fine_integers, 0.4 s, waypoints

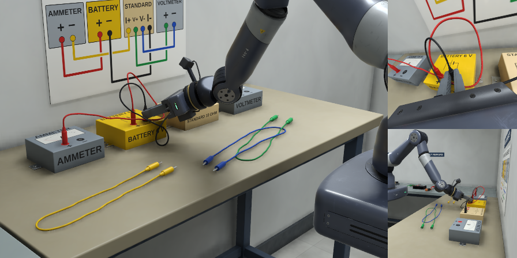R 722 -13 71, 85 33 -41, 36 -93 0, 10. Camera -202 862 472, 63 -71 -33, -75 -66 1
72190,-1322,7106,-24395,-4509,-15765,1016

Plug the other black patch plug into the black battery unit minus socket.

72172,-1297,6932,-24579,-4543,-15595,2216
